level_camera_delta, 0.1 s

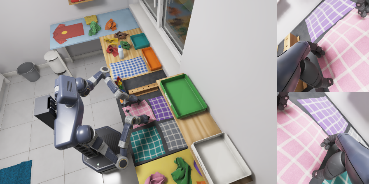R -34 1302 574, 1 100 2, 83 -2 55, 70, tips 15 5 125, 24 90 126, 7 89 126, -10 40 66, -21 39 60. L -113 1303 751, 2 100 0, -97 2 -24, 68, tips 15 -6 125, 24 -89 126, 7 -89 126, -10 -40 66, -21 -39 59. Base. Camera 1338, -5 82 57, 100 6 0

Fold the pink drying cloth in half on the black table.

R500501500499500500514t500492500i500507500m500506500r500500500l500500500 L500500500500500500515t500508500i500493500m500493500r500500500l500499500 B500500500
